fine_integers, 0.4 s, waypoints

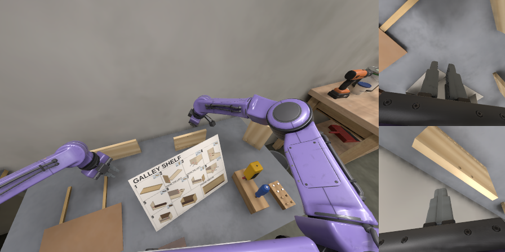R 669 -68 184, 32 18 -93, -84 50 -19, 0. L 412 324 159, 8 -24 -97, 85 -49 19, 17. Base. Camera 128 -6 763, 67 -5 -74, -8 -100 0
66947,-6785,18446,-14041,23833,-72,0,41244,32359,15900,25147,14300,-773,1700,0,0,0

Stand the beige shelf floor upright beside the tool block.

67010,-6809,18392,-14043,23839,-64,0,48268,38874,15764,22959,19341,-454,3400,-1,0,-4
